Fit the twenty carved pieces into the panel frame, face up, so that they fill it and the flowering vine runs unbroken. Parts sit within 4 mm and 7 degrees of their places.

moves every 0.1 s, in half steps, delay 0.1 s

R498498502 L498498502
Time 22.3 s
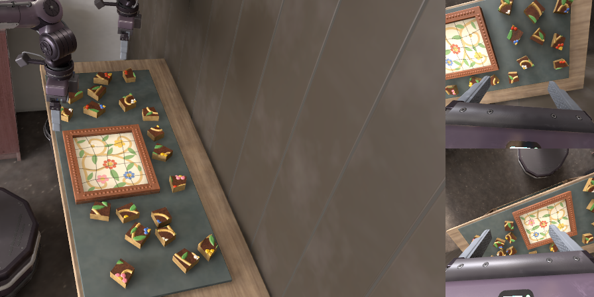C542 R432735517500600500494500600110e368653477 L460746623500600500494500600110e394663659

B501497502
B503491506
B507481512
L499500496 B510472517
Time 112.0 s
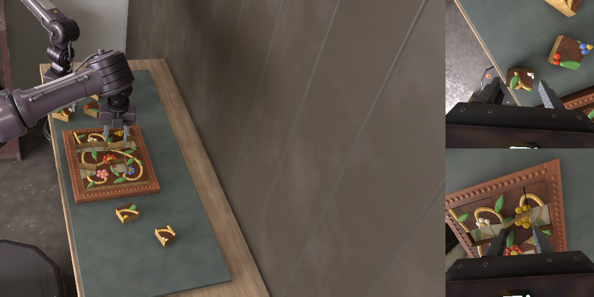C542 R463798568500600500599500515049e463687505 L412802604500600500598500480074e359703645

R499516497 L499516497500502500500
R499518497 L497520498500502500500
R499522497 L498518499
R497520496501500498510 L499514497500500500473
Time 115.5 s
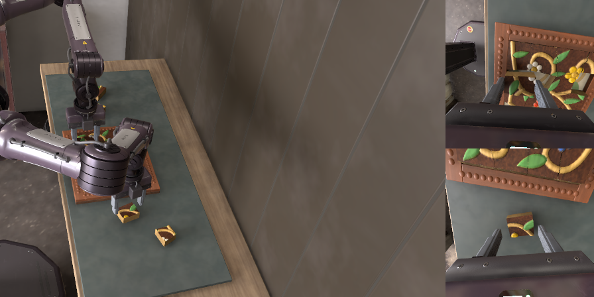C542 R481802502500600500584500555069e470697438 L440798560500600500593500537056e412700622

hold
L496500503
R496498503
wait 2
R497500501
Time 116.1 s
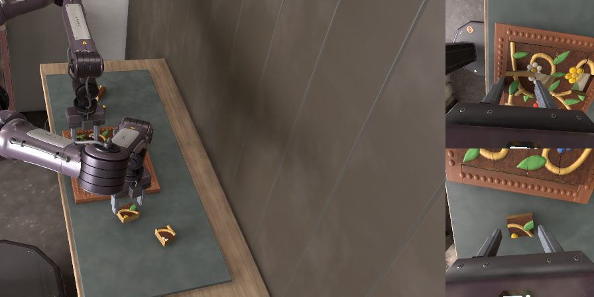C542 R481802502500600500584500555069e470697438 L440798560500600500593500537056e412700622

L497498501
R499498502501498498500
L497500501
R497500501500496500500 L497504501
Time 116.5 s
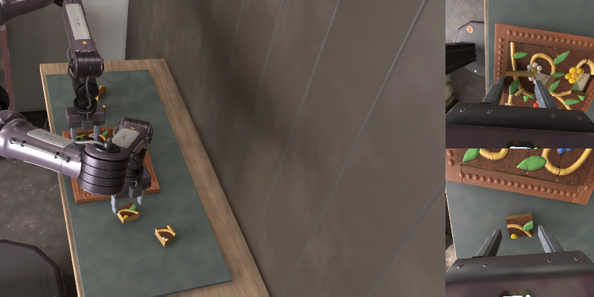C542 R481802502500600500583500556069e470697438 L439798561500600500593500537056e412700622

R499504502500492500500 L497510501
R499510502500492500500 L497516501
R498514499 L497518501
R498516499500498500500 L497520501
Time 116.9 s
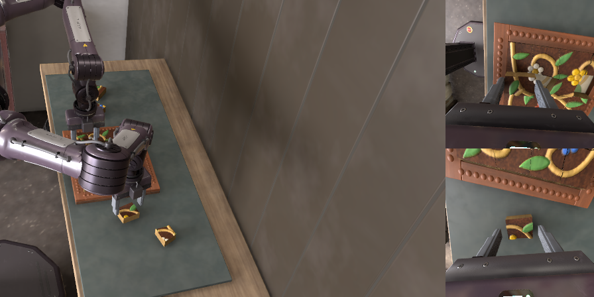C542 R482804502500600500580500559069e471698439 L439801561500600500593500537056e412701622

R497516501 L496522500
R497512501 L496520500
R497506501 L496510500
hold
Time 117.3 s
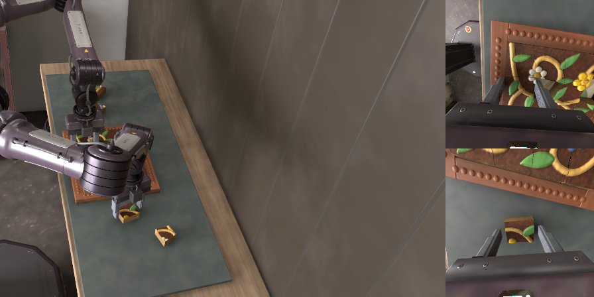C542 R482807502500600500580500560069e471699439 L439805561500600500593500538056e413704622

hold
hold
R498498499500500500473 L497500501500500500510
hold
hold
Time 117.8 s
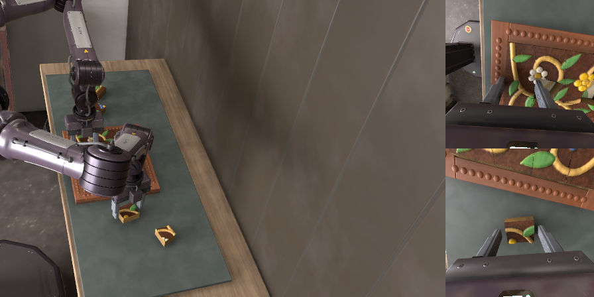C542 R481807502500600500580500560069e471699439 L439805560500600500593500537056e413705622

hold
hold
hold
hold
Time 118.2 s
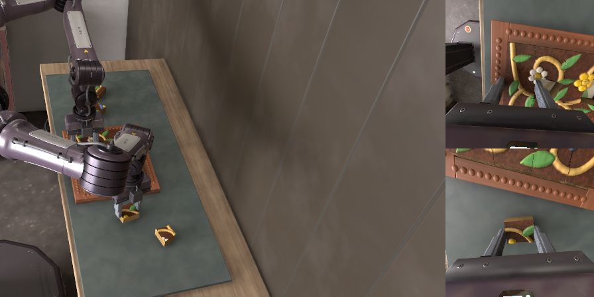C542 R482807502500600500580500560052e471699439 L439805560500600500593500537061e413705622

hold
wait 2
R497488501 L498490499
R497474501 L497480501
R497450501 L498470503
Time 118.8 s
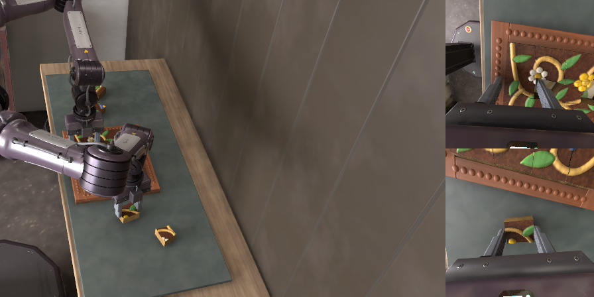C542 R481806502500600500580500560052e471699439 L439805560500600500593500537066e413704622

R497434505500504500500 L496464511501496498505
R495444518498514499500 L495474534500488500500
R493466537498526499500 L494490561500482500500e458488538
R492484564500546500500 L494498597500472500500e434490552
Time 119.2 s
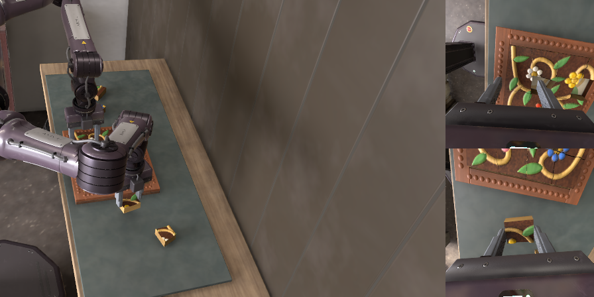C542 R481795504500600500583499556052e470695438 L439798563500600500591500541066e409701625

R488494587500564500500 L491500623500464500500e409496564
R485500601500576500500 L489500634500460500500e400502561
R486498607500580500500e519510602 L489498634500460500500e408498545
R484498606501582498500e510498609 L489498634500460500500e413498534
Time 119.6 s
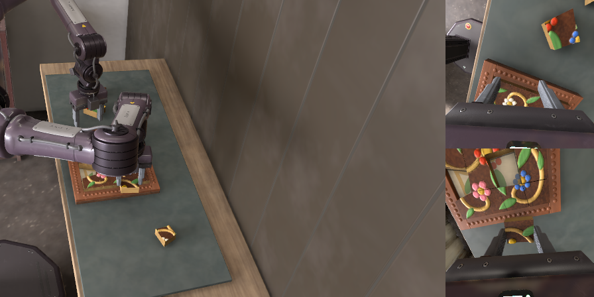C542 R480793521500600500599500515052e475696453 L437798588500600500578500563071e391700637

R485498604501582498500e502502607 L489498634500458500500e419502526
R486498602503582499500e493502606 L489500634502458501500e433506518
R488498603503584499500e485506604 L491502630503460499500e448506512
R488500603501584498500e477506606 L493508615503466499500e468506505
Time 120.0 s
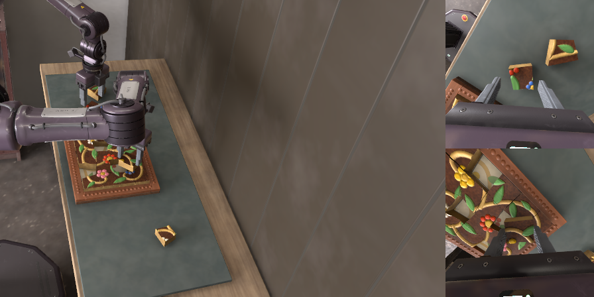C542 R477793545500600500589500454052e475696476 L435798618500600499555501584071e372700644

R487502601500580500500e469514604 L494512593502472501500
R488506587503570499500e467520587 L495512562502480501500
R490512568503556499500e470528570 L497510530501490498500e503506499
R494510540501536498500 L498504508501496498500
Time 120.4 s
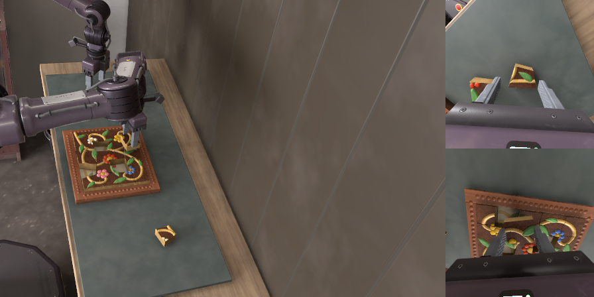C542 R474794567500600500548500412052e469699498 L434801640500600500535501594071e367702645

R496508519501520498500
hold
hold
R499498497
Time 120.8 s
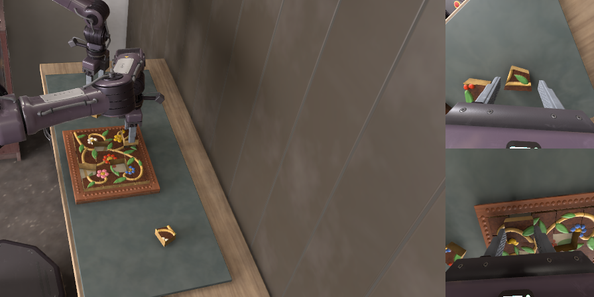C542 R473797573501600500531500405052e466702504 L434802641500600500533500594071e366702645

hold
hold
hold
R498498495 L500498496
R499498493 L499496493
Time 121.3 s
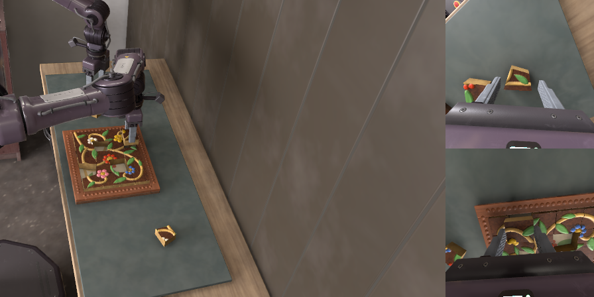C542 R473797574501600500532500405052e466702504 L434802641500600500533500594071e366702645

hold
hold
hold
R499500497 L499498497
R500502496 L499500497
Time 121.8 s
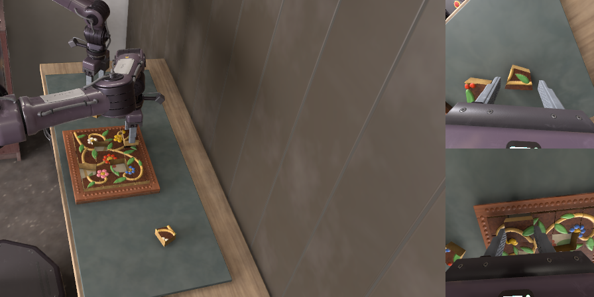C542 R474797573501600500532500405052e467702503 L434802640500600500534500594071e366702645

R500508496 L499502497
R500514496 L501506498
R497516496 L499512497
R495516497 L499514497
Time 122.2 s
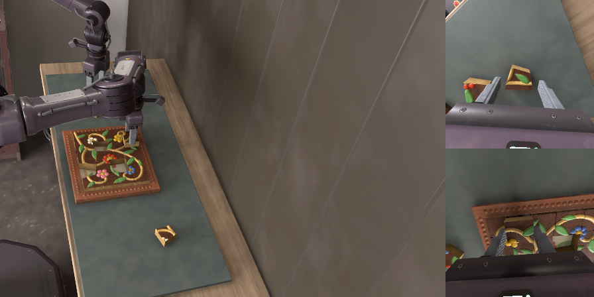C542 R474799573501600500532500405052e467703504 L434803641500600500533500594071e367702645

R497514498 L499514497
R497512496500502500510 L499512497500500500473
R497508496500500500509 L497508496
L499502497
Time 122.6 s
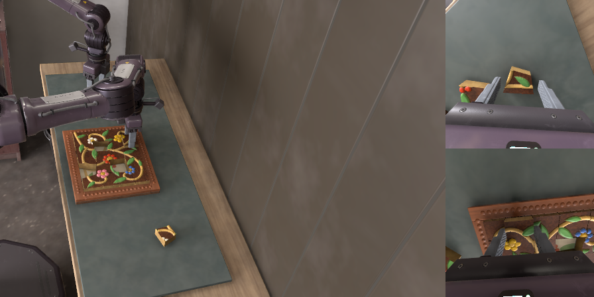C542 R473802573501600500531499405052e466705504 L434806641500600500533500594071e368703645

R499500497 L499500497
hold
hold
hold
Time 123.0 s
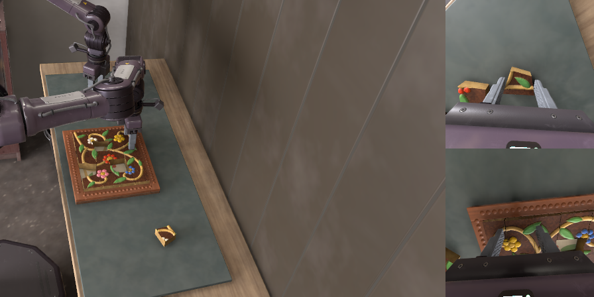C542 R473803573501600500532500405061e466706504 L434807640500600500533500594054e368704645

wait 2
R500492496 L498488499
R500486496 L498474499
R499478493 L500450496
R502476485 L499434490500504500500
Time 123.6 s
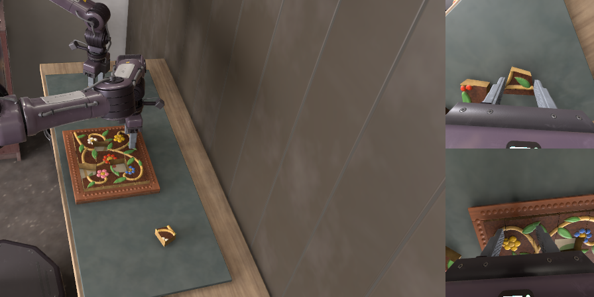C542 R474801573501600500532500405061e466705504 L434803641500600500533500594054e367703645

R513482461500498500500 L499442477502514501500
R527492435500494500500 L503464458502526501500
R541500406502490501500 L509484427499546502500e531486494
R548500385501490503500 L513494399499564502500
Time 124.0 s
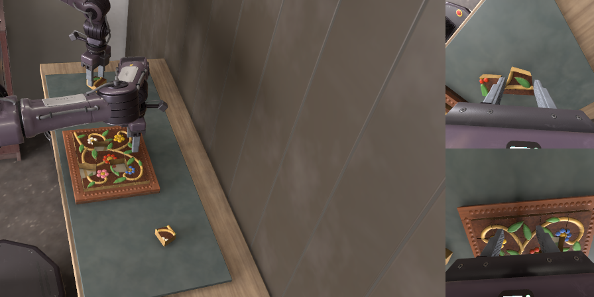C542 R478798563501600500535500406061e470702496 L435793634500600500547500588054e366700645

R554498374499488502500e523484401 L513498383500576500500
R552498373500488500500e514482400 L511498378500580500500
R550500374500488500500e506484398 L510500380500582500500
R551500375500488500500 L512500381498582499500
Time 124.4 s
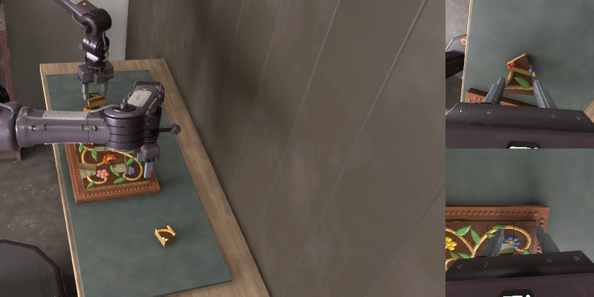C542 R490798536500600500543500410061e476699472 L438793609499600500588500548054e377697642

R554498374500488500500 L513498379498582499500
R554498374500488500500 L514498377500582500500
R554500374500488500500 L512498376500582500500e593486444
R550504377498488499500 L512498376500582500500
